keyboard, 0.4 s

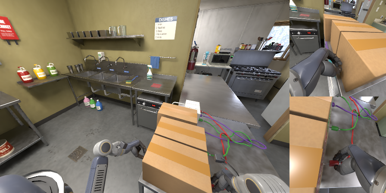R 314 570 184, -39 92 -5, 66 32 68, 9, tips 11 34 124, 27 57 127, 3 59 126, -10 43 56, -22 42 50. L -2 555 309, 65 71 -28, -40 0 -92, 3, tips 15 -38 124, 23 -56 126, 6 -56 126, -10 -40 66, -21 -39 60. Base. Camera 638, 0 49 87, 100 0 0

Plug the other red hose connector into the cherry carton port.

R> a5 w2 x8 L> d1
